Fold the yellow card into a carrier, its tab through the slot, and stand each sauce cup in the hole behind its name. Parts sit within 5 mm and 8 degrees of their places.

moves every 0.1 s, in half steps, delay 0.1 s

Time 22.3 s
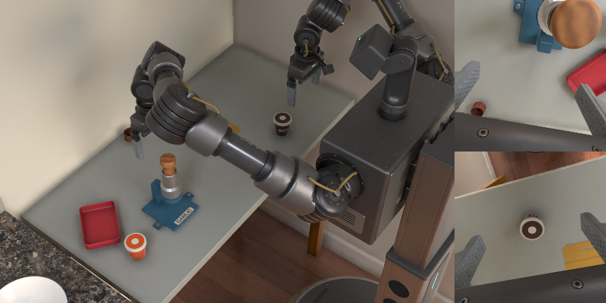C546 R550813608500600500435500424110e589732655 L446813560500600500435500424110e468732502

hold
Re508484491
Re518460478
Re527440463
Re528436455
Re527438451
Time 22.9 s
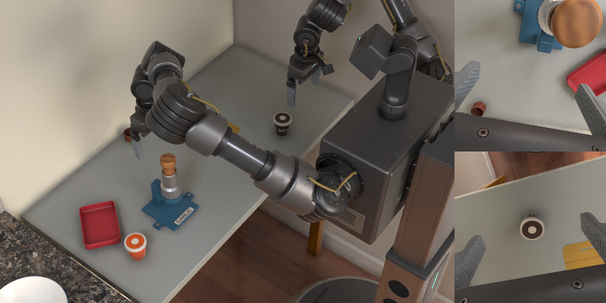C546 R550813608500600500435500424110e593722649 L446813560500600500435500424110e468732502

Re524440446
Re521442443
Re518446438
Re513460449
hold
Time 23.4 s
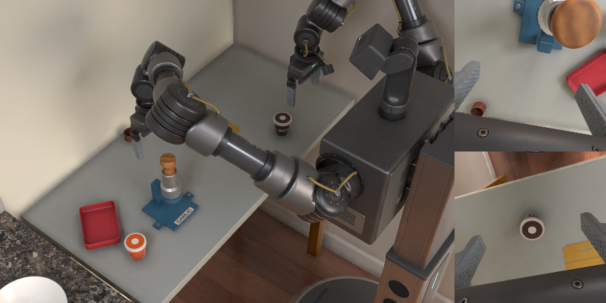C546 R550813608500600500435500424110e598709635 L446813560500600500435500424110e468732502

hold
hold
R497506505500514500460 L503500510500514500460
R493512508500530500460 L506502518502530499460
R485522517500554500460e481512508 L515504532504556499460
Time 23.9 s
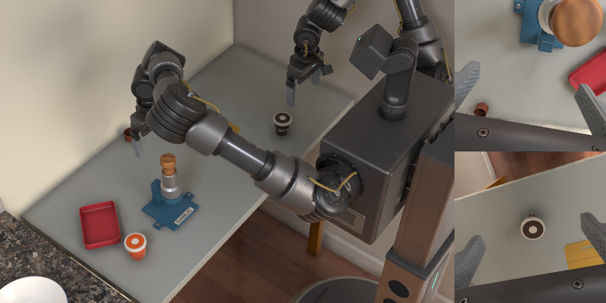C546 R549814609500600500429500430109e597709635 L447813562500600500429500430109e468732504

R476530524501576502460e475518510 L526508543507578499460
R469538532501600502460 L545510551510600500460e500506513
R464542538501614502460e461550541 L561512552516614500460e497508505
R459544545502624503463 L575514550520620502460
R455544550501626504500 L583514544525618503470
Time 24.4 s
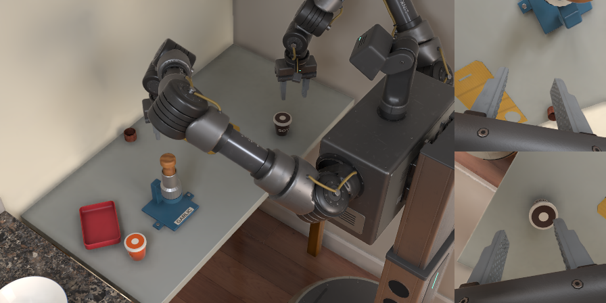C546 R541823617500600501400499506038e589718641 L458816573504600509400503506035e469732506

R452542555502624506500 L591514538529614505500
R449540558502624506500 L596512532535608506500e488508469
R447538562503622508500e471562538 L597514530540598509500e486514465
R446536568503620510500 L599514529546592510500e479524463
R445534573503612510500 L596516529550582509500e472538464
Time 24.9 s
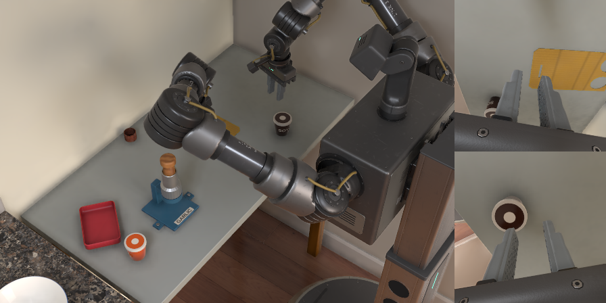C546 R529833632497600504455495589030e581732650 L482820582514594531442482580020e466735500

R444532577503608510500 L598514528553574509500
R445530576504600512500 L597516526559562510500
R446528578504592515500 L598518525563554509500
R447524582504584515500 L598520522566546507500
R450524585505576516500 L596522522568538505500
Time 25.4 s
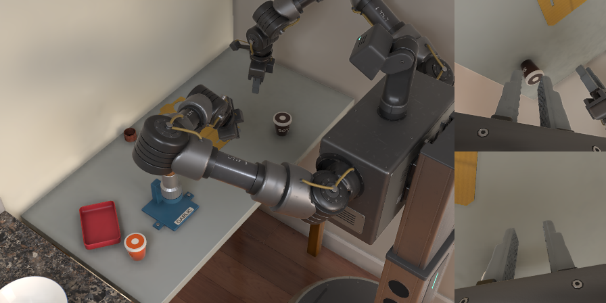C546 R517840649494599510530492595030e576742653 L503823587529576558487443581020e459746494

R452522588505568516500e485556517 L584530520571528500500e460656481
R455522589506560518500e488556517 L570536519572520497500
R459522590506550518500 L545542513566512494500
R463522590508540517500 L526540507558508490500
R471520583508532514500 L505534503544504491500
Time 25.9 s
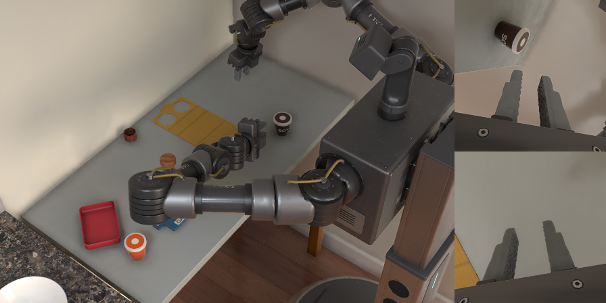C546 R505846673487597520577497564030e572757657 L522832592545530584500406534020e451792487

R477516571507524512500 L496526501531500494500
R485512552506516508500
R493510536505508506500 L498508501506500498500
R495504517
hold
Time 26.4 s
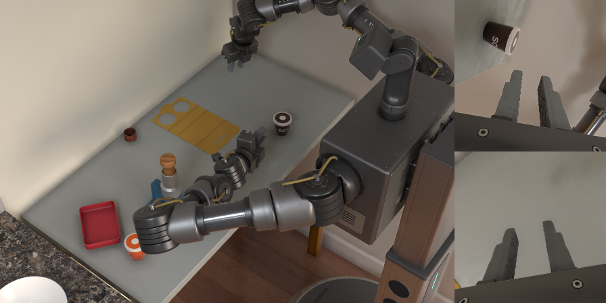C546 R502850685484595526585500553030e570762658 L521836592546517587497402521020e453804484

hold
hold
hold
B500500501
B500500510
B500500526
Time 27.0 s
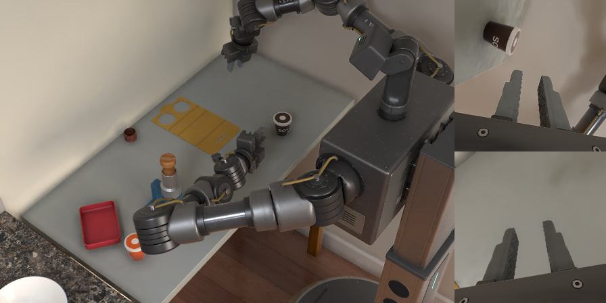C546 R502850685484595526585500553030e570762658 L521836592546517587497402521020e453804484

R498498497 L498498497 B500500544
B500500557
R495498494 B500500566
L500500497 B500500567
L502500499 B500500562
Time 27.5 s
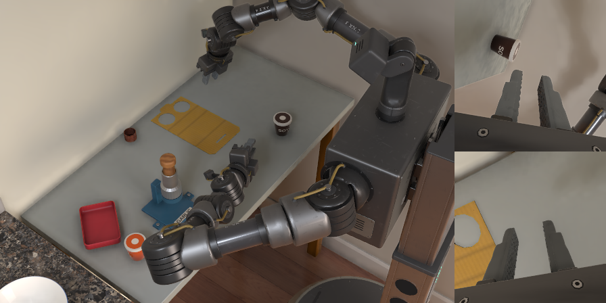C546 R473849663479595522573500568030e543762648 L510835576529517594493402520020e465804453

B500500552
R502500503 B500500537
B500500518
R502500506 L501500504
R503500508 L502500506
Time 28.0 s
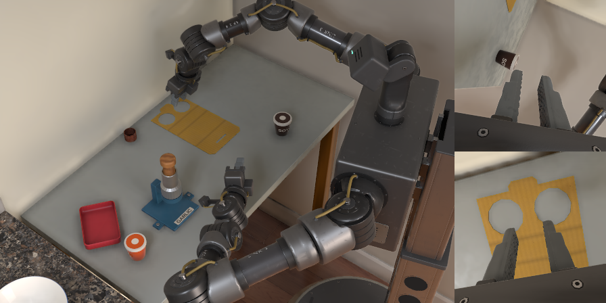C546 R455849644476595520563500578030e529762640 L504835562515517597490402518020e475804438

hold
hold
hold
R496512501
R489530506
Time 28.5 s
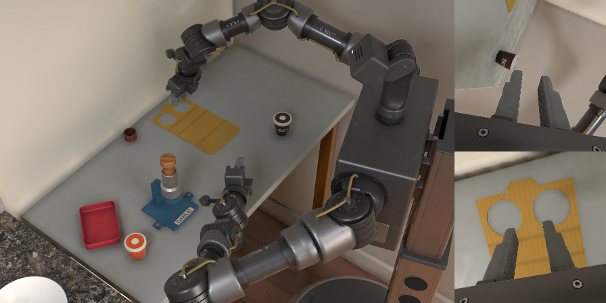C546 R456849645476595520563500578030e530762641 L504836563515517597490402519020e474804438

R483550508
R479558509
R483556508e485554491
R491544505e492548499
R497528502e497526500
